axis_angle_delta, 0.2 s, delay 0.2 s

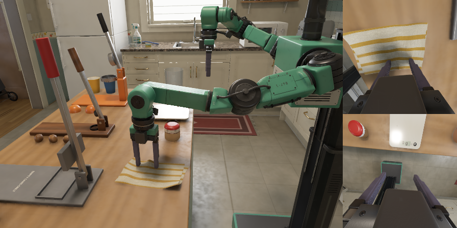R 399 -132 220, 0 0 -100, 0 -100 0, 80. L 603 279 15, -1 -1 -100, 99 -13 -1, 51. Camera 445 932 485, 10 -91 -41, -99 -10 -2

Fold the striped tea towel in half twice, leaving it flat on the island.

right position: 0.0 0.0 0.0
left position: 0.3 -0.1 -0.2; rotation: 0.04 0.11 -0.99 0.3; gripper: 6.9
